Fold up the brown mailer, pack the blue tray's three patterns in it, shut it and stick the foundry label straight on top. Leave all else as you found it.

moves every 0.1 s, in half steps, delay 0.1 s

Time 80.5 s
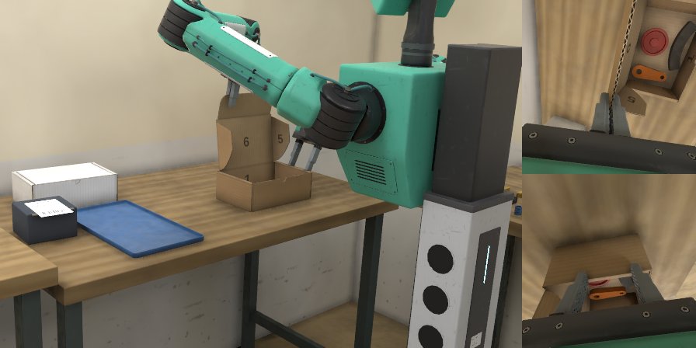C515 R535624741468590471567500426060e637550783 L479577733477594525563534430002e457515633

L463552538550500549500
L463566538547498545500
L466576535542498540500
L471580529535500534500
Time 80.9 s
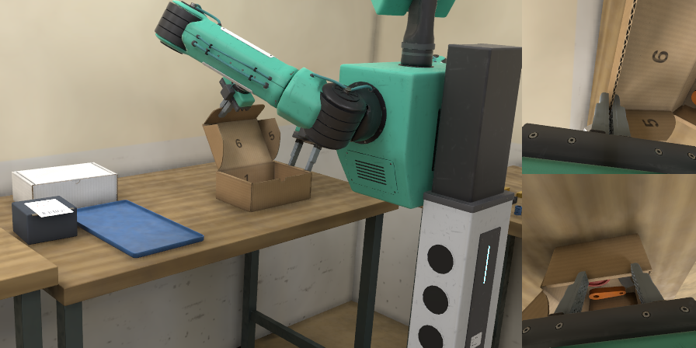C515 R535624740468590471567500426060e637550783 L471588742450565556544576452002e455520635

L481570519528500527500
L503520496510500510500e500518514
L523466473493498495500e506466487
L540432456482498485500e510440467
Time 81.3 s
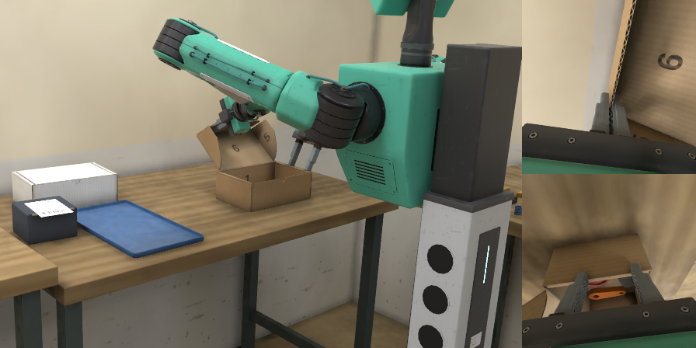C515 R535624740468590471567500426060e637550783 L471593742444554562536584460002e455524637

L548430447481500482500e511440461
L550444446483500483500e510450465
L545460451486500485528
L528478468
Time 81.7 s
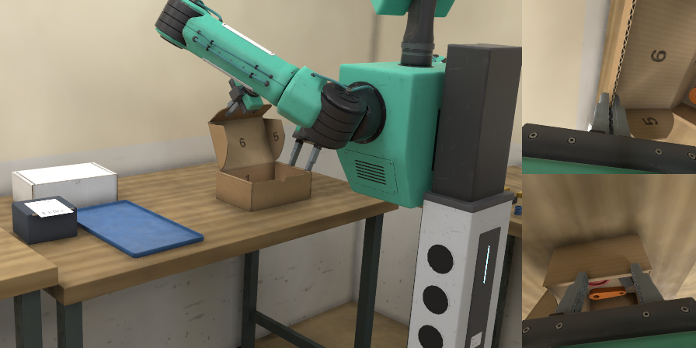C515 R535624740468590471567500426060e637550783 L481581731451568554546573449012e457513629

L510490488498500498500
hold
L503492496
L525466482496500497500
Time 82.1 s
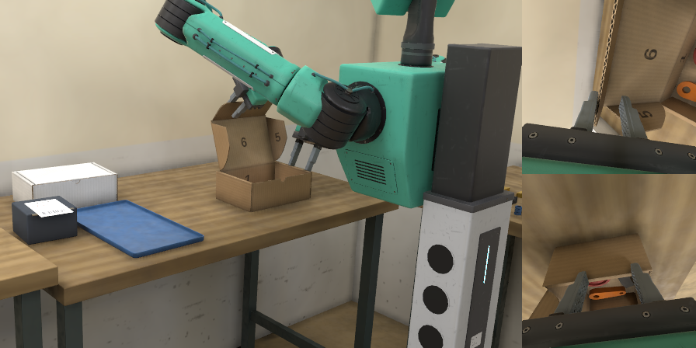C515 R535624740468590471567500426060e637550783 L482579730452569554546572449030e457512628

L541436477491498492520
L517424509475498479500
L481436552460500463525
L465474575449500453500
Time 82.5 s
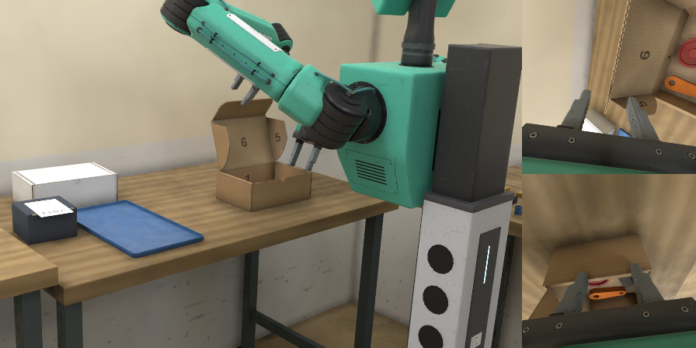C515 R535624740468590471567500426060e637550783 L485565732463584540556554438060e461507630

L467510572451500453500
L484518544469502468500
hold
hold
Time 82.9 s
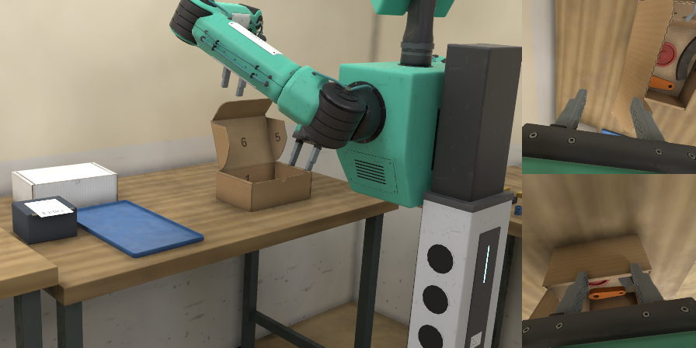C515 R535624741468590471567500426060e637550783 L481568743485597517565523428060e463514643

hold
hold
hold
L498500500
hold
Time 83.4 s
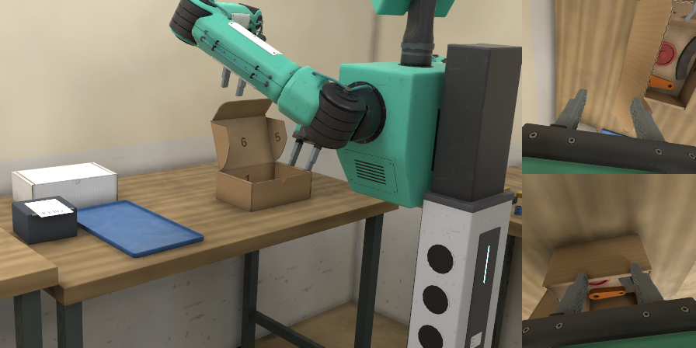C515 R535624740468590471567500426060e637550783 L481567743484597518565524428060e463514643

hold
hold
L503538509481500482500
L510570512463500467500
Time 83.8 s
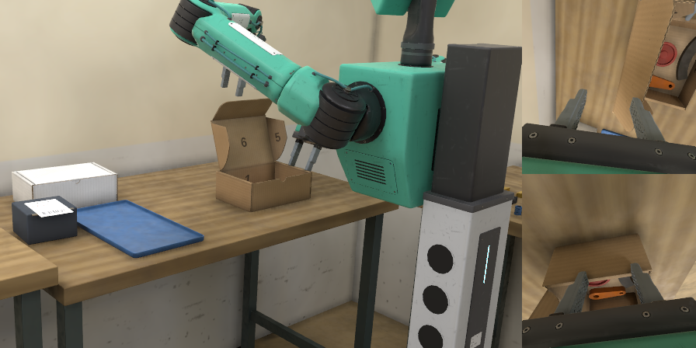C515 R535624740468590471567500426060e637550783 L481570743488598513566518427060e463516646

L538570482470500473500
L566544436e483506479
L578542410
L574556413
